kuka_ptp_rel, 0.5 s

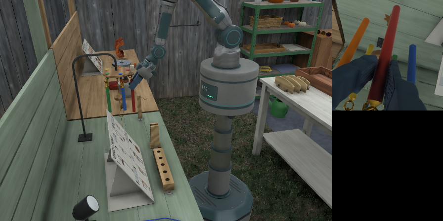R joints 19 37 129 5 -24 -2, 558 -187 1101, 58 -24 -78, 38 93 0, 17. Torso joints 426. Base. Camera 1190 1118 1676, -49 -75 -45, -83 56 -2

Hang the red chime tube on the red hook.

PTP_REL {A1 -0.07, A2 1.74, A3 -1.15, A4 -0.01, A5 -0.59, A6 0.09}
GRIP(12.7)
